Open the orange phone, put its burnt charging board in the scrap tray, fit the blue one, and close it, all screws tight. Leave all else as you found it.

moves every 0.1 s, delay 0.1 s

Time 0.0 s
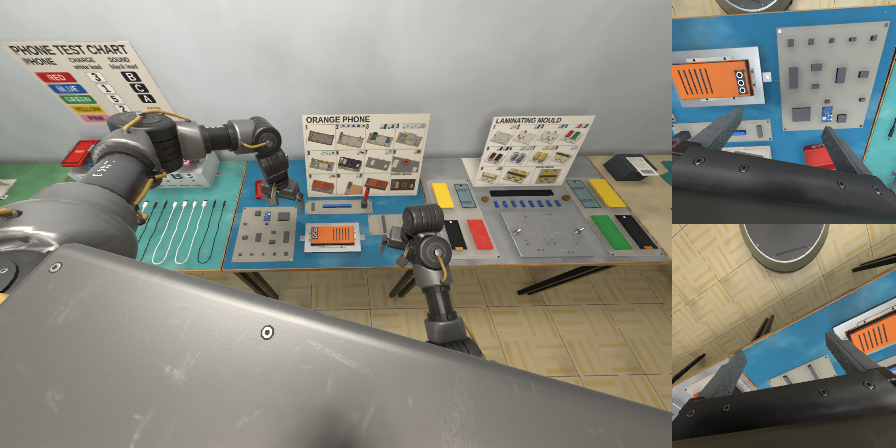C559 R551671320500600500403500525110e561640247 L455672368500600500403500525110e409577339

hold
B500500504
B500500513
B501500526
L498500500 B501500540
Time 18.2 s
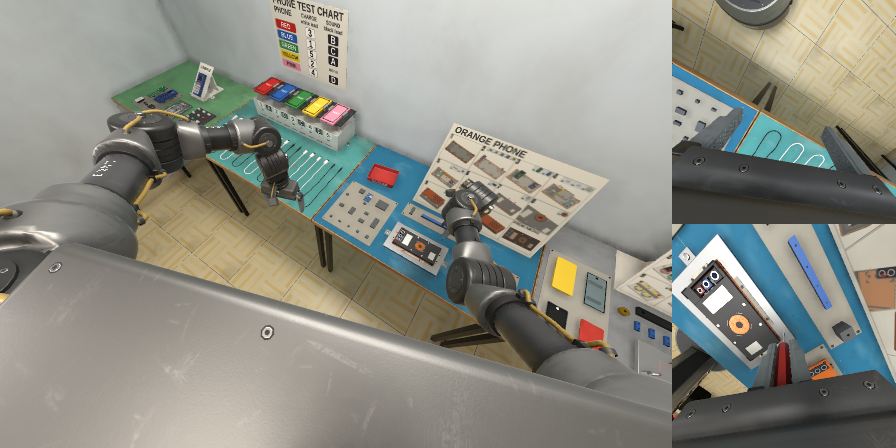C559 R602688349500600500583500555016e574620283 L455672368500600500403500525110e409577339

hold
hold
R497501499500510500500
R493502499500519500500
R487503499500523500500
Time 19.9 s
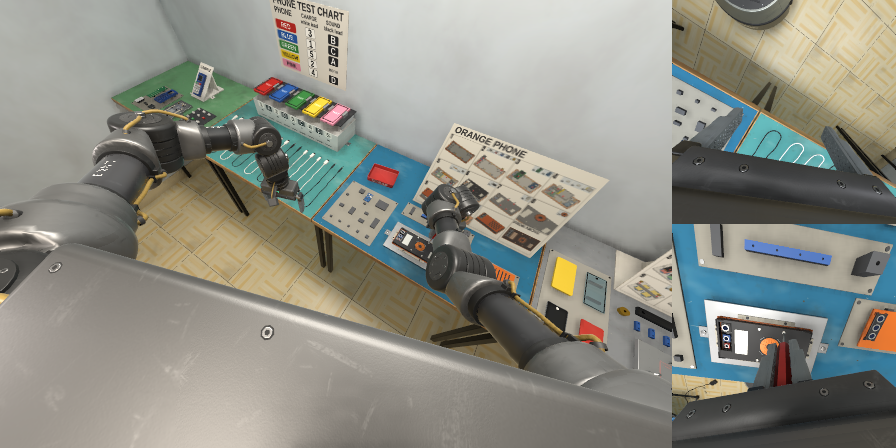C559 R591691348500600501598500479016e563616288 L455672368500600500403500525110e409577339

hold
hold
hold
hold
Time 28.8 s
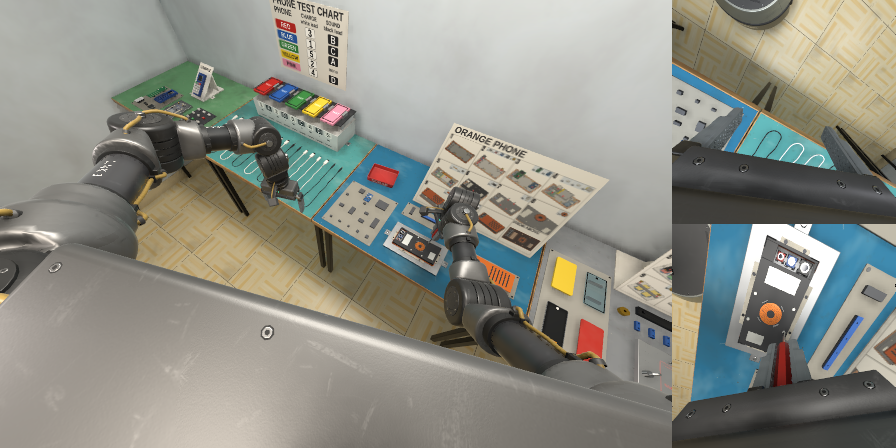C559 R591691349500600500488500599016e574627274 L455672368500600500403500525110e409577339

R500502500500444500500
R499502500500444500500
R499502500500444500500
R500502500500444500500
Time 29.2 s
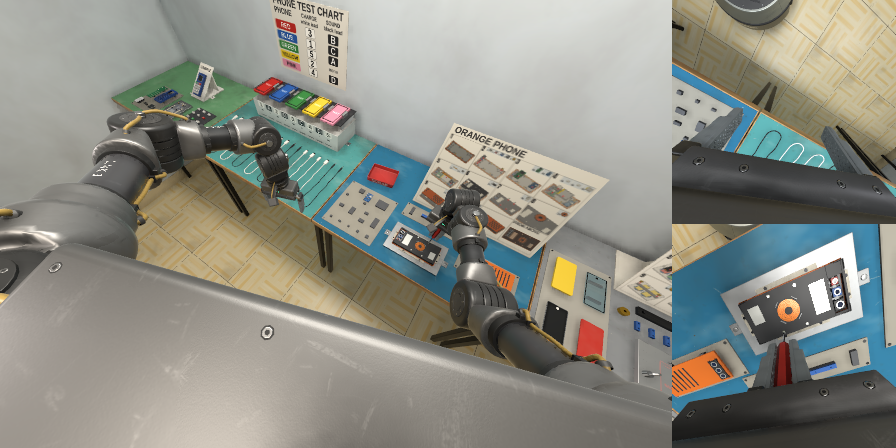C559 R591691349500600500421500561016e577627273 L455672368500600500403500525110e409577339

R499502500500444499500e514494505
R499502500500444499500
R500502500500443500500
R500502500500444500500
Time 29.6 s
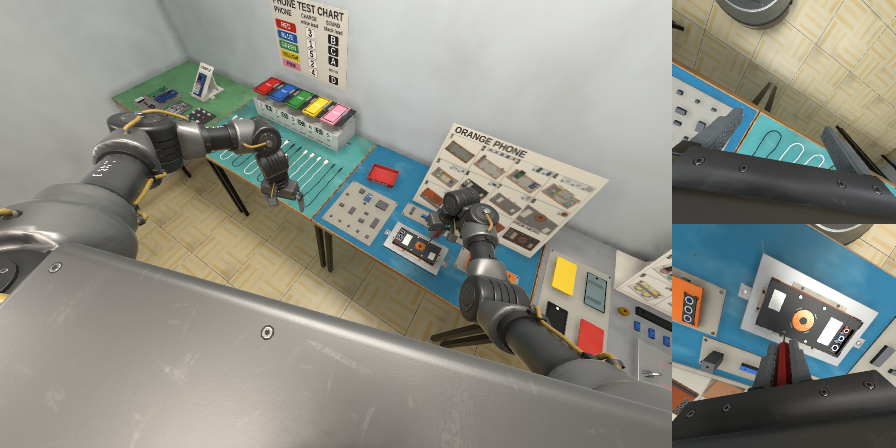C559 R591691349500600500401500485016e582625275 L455672368500600500403500525110e409577339

R500502499500444500500
R500502499501444500500
R500502500501444500500
R500502500500444499500
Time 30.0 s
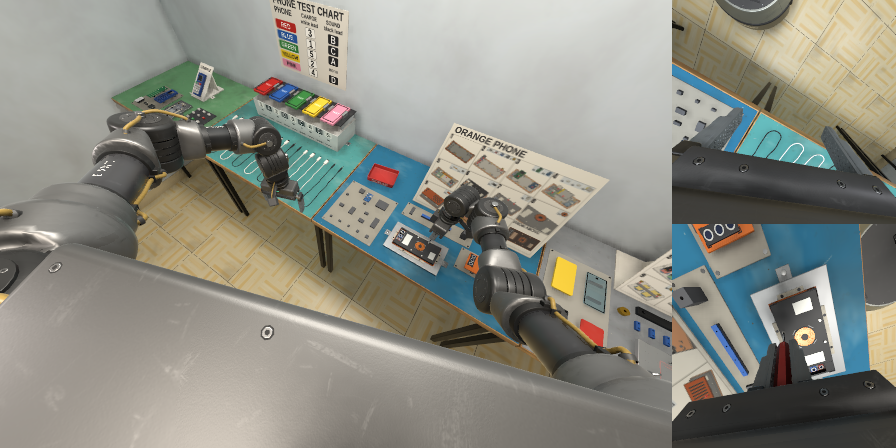C559 R591691349500600500442500418016e588620279 L455672368500600500403500525110e409577339

R500502500500444499500
R500502500500444500500
R500502500500445500500
R500502500500445500500
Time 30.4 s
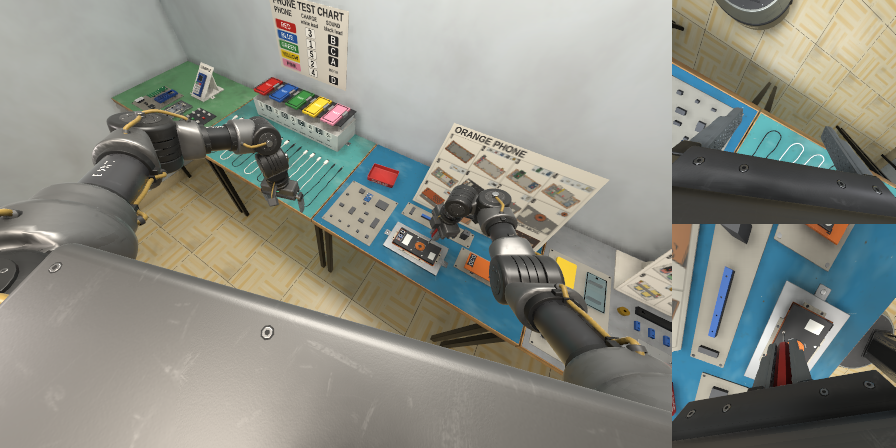C559 R591691349500600500519500402016e594613284 L455671368500600500403500525110e409577339

R500502500501445500500
R500502500501444500500
R500502500500444500500
R500501500500449500500
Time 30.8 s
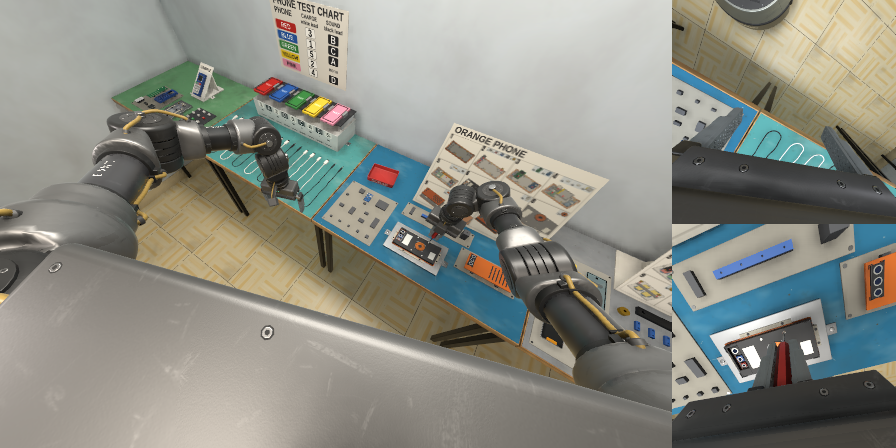C559 R591691349500600500583500445016e597608287 L455671368500600500403500525110e409577339

R500498500500472500500
R500495500500500500500
R500494501500527500500e498506496
R500497500500546500500
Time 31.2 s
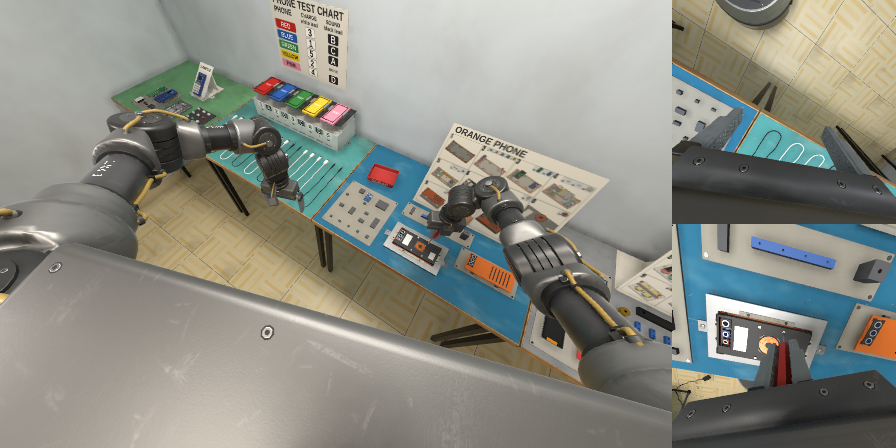C559 R591690348500600500599500483016e598605288 L455672368500600500403500525110e409576339

R499499499500554500500
R500499500500556500500
R500500500500557500500
R500501500500556500500
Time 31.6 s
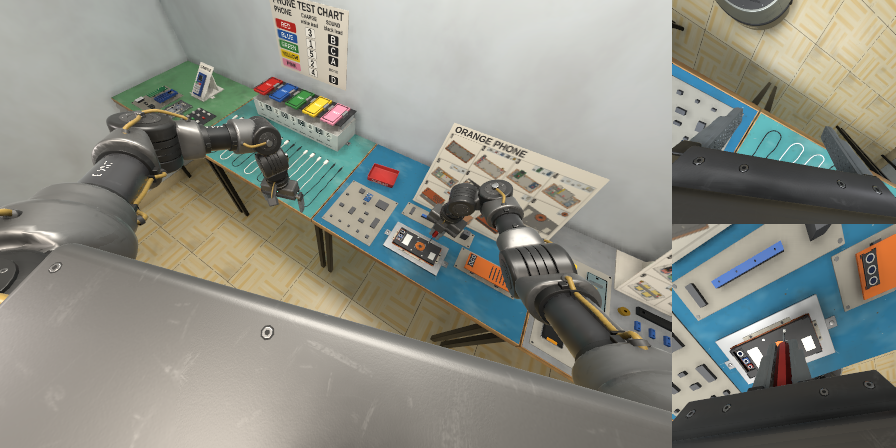C559 R591689348500600500561500421016e596609286 L455671368500600500403500525110e409576339

R500501500500557500500e489515490
R500500500500557500500
R499500500500556500500
R500500500500556499500
